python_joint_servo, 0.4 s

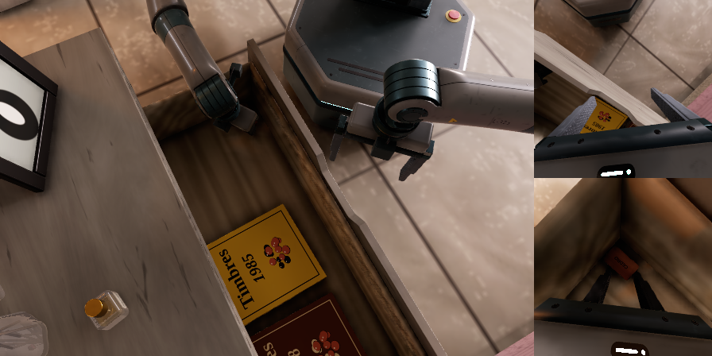R joints 44 46 -57 102 74 -102 60, 484 -285 21, -29 6 -96, 19 98 0, 53. L joints 89 19 -83 95 89 -97 76, 601 31 259, 0 0 -100, 0 100 0, 128. Torso joints 248. Camera 965 -62 1025, -34 -10 -94, -31 95 0
right.servo_j([0.766, 0.794, -0.992, 1.788, 1.296, -1.779, 1.043])
right.gripper.move(0.053)
left.servo_j([1.551, 0.331, -1.449, 1.659, 1.560, -1.687, 1.327])
left.gripper.move(0.128)
torso.move(0.248)

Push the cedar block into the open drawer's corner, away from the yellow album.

right.servo_j([0.764, 0.796, -0.990, 1.789, 1.311, -1.788, 1.043])
